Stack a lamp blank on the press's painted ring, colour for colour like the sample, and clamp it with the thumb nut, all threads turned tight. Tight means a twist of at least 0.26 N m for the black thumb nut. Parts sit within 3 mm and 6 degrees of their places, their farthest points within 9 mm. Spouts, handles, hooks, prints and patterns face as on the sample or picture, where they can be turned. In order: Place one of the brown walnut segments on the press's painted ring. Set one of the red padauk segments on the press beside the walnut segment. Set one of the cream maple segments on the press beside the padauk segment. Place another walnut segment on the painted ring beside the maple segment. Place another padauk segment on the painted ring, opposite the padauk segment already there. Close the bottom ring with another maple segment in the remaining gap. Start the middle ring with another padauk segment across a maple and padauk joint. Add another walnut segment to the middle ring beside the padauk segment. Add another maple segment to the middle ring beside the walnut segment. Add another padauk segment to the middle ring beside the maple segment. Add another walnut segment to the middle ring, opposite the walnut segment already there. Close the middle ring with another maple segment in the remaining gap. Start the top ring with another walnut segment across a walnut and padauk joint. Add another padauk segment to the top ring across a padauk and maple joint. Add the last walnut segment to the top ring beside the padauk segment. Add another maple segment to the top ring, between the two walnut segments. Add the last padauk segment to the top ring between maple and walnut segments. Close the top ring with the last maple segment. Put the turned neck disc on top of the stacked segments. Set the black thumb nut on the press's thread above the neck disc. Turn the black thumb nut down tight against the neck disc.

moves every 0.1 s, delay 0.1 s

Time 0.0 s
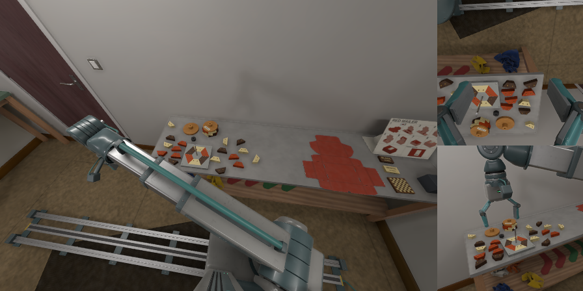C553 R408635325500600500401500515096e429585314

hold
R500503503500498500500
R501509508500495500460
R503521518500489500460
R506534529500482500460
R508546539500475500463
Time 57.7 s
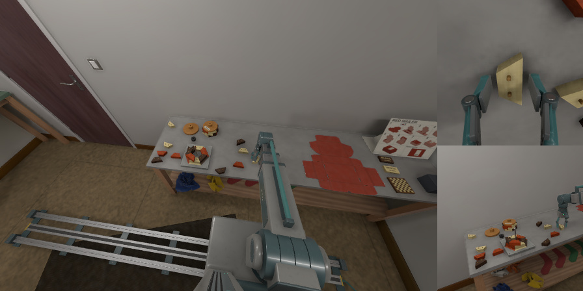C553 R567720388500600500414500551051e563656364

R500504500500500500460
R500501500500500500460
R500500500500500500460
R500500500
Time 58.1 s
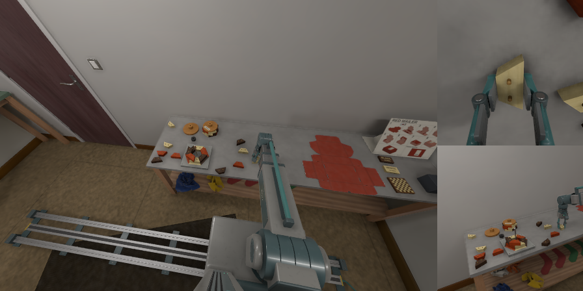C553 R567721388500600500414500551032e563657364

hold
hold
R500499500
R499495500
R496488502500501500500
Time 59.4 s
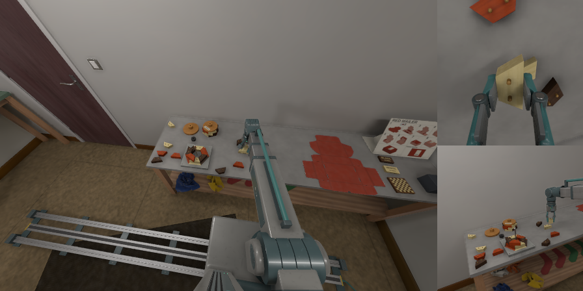C553 R541702402500600500424500565032e539641378

R422498524500514500500
R421500520500514501500
R421500516500513501500
R421500513500513501500
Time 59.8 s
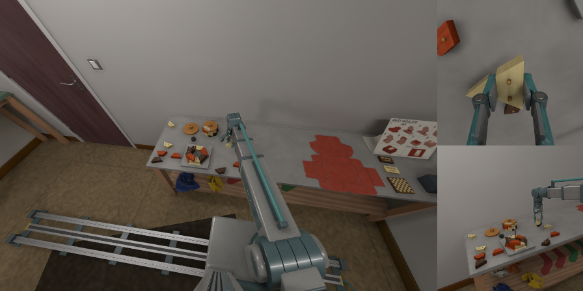C553 R516701410501600500435501576032e517641386

R420500509500513501500
R419500505501513501500
R418500501501513501500
R418500498500513500500
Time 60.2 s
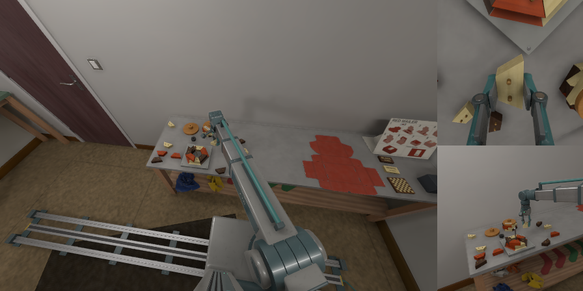C553 R490701413500600500446500584032e495641389

R421500495500513500500
R427500493500512500500
R442500493500510501500
R459500494500507501500
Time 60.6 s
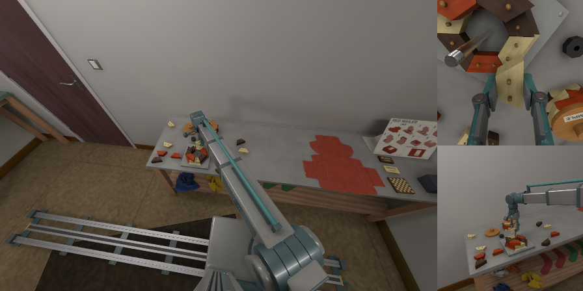C553 R465701412501600500459500591032e474641389

R477500496
hold
hold
hold
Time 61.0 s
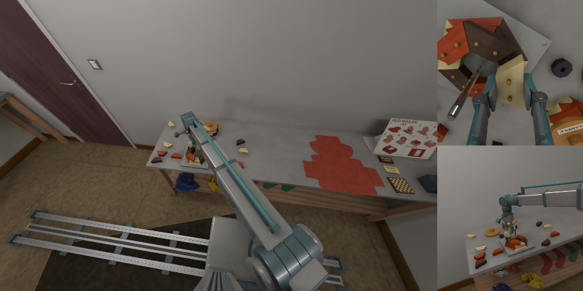C553 R457701410500600500463500593032e469641389

hold
R501509499
R501518498
R502522497
R501520497
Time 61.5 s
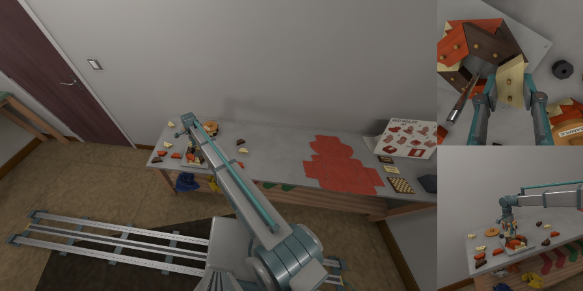C553 R457704410500600500463500593032e469645388

R501517498
R500516499
R500516500
R500515500
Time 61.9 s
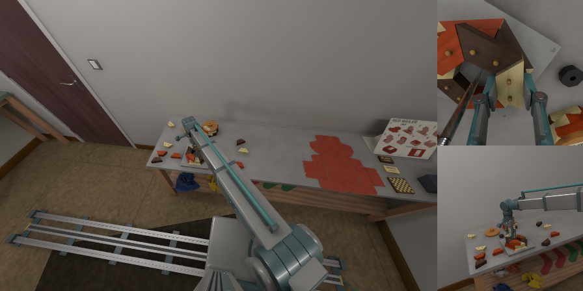C553 R457710409500600500463500593032e469649388

R500513500
hold
hold
R500508500
R500504500
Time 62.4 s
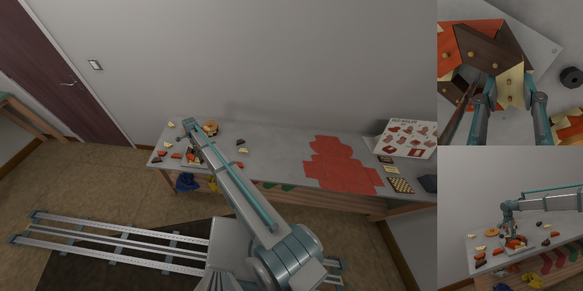C553 R457710410500600500463500593032e469650389

R500502500
R500501500500500500510
hold
hold
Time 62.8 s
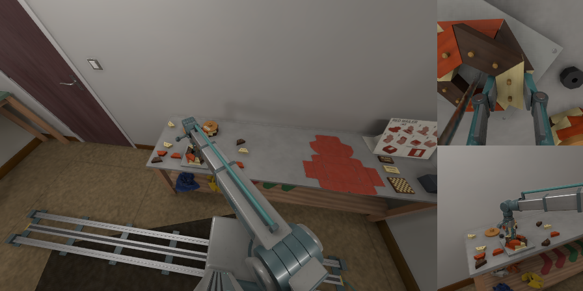C553 R457710410500600500463500593041e469649388

hold
R500498500
R500492500
R499484500
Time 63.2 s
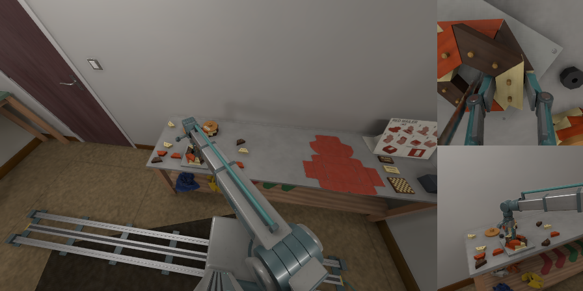C553 R457710409500600500463500593042e469649388

R492472504500502500500
R483464509500506500509
R465468515500511500500
R451481516500517500500
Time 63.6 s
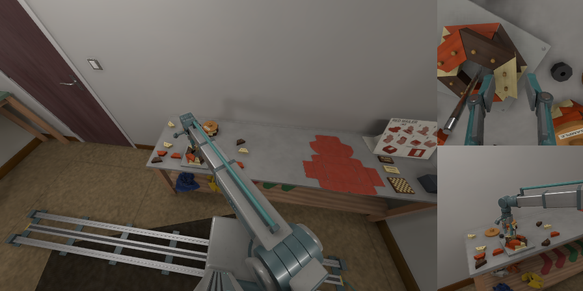C553 R453700412500600500468500595042e465641390

R441503507500522500500
R439521492500525500500
R445532472500525500500
R454533458500523500500
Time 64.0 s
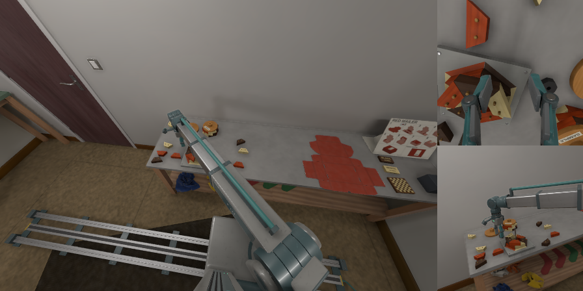C553 R434703411500600500493500600051e448644391

R467526457500518500500
R479519463500513500500
R490510478
R496505489
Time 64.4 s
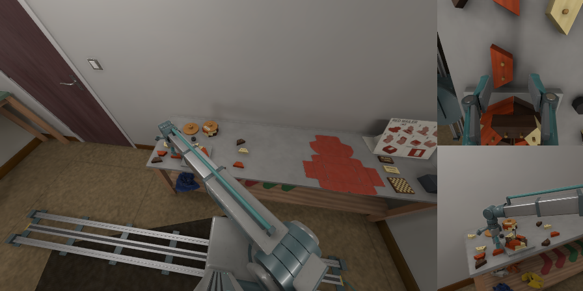C553 R425711399501600500510500599051e440650380

R499502497500501501500
hold
hold
hold
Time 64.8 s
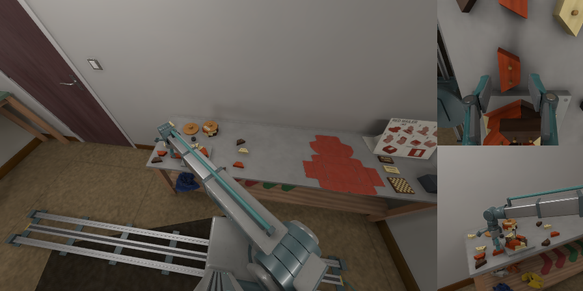C553 R425711398500600500511500599051e440650379

R500508500
R500516499
R500523499
R500524500
R500519500
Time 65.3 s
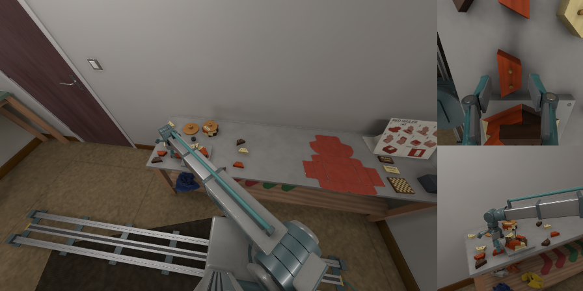C553 R425716398500600500511500599051e440655379

R500515500500500500460
R500508500500501500460
R500504500500501500460
hold
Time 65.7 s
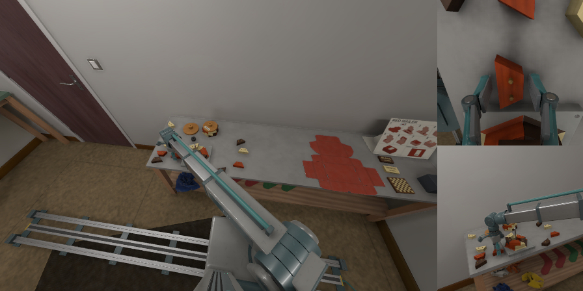C553 R425721398500600500511500599047e440659379

R500500500500500500460
R500500500500500500467
hold
hold
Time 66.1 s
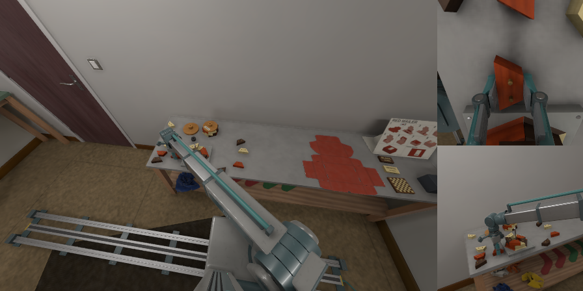C553 R425721398500600500512500599032e440659379

R500498501500499500500
R503489504500494500500
R506477509500487500500
R514456518500473500500
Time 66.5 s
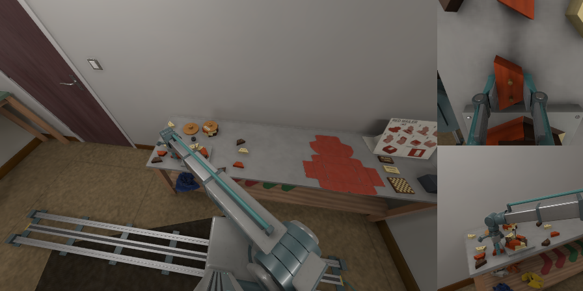C553 R425719399500600500509500600032e441656380

R520441525500460500500
R527441530500449500500
R531452529500442499500
R534471527500438499500
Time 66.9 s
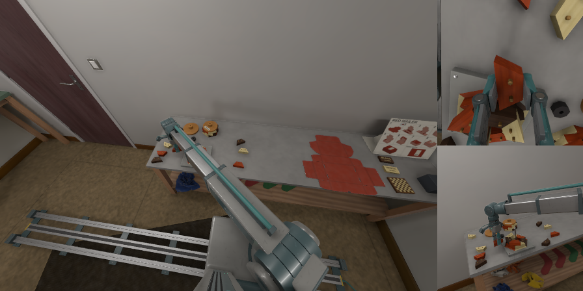C553 R432702406499600500466500594032e448641387

R535486523500436499500
R537496518500436500500
R538499513500436500500
R539500507500436500500
